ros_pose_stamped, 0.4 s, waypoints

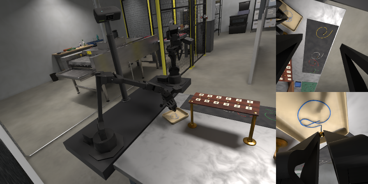R 313 -67 52, 23 37 -90, -81 59 3, 8. L 270 107 329, 4 5 -100, 3 100 5, 66. Camera 696 -799 616, -61 66 -43, 78 60 -18
right_pose: {position: {x: 0.3126, y: -0.0668, z: 0.0520}, orientation: {x: -0.440, y: 0.869, z: 0.117, w: 0.193}}
right_gripper: {position: 0.0081}
left_pose: {position: {x: 0.2698, y: 0.1072, z: 0.3294}, orientation: {x: 0.015, y: 0.999, z: 0.023, w: 0.021}}
left_gripper: {position: 0.0660}

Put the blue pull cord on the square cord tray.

right_pose: {position: {x: 0.3122, y: -0.0664, z: 0.0241}, orientation: {x: -0.439, y: 0.871, z: 0.115, w: 0.186}}
right_gripper: {position: 0.0000}
left_pose: {position: {x: 0.2699, y: 0.1075, z: 0.3292}, orientation: {x: 0.015, y: 0.999, z: 0.023, w: 0.021}}
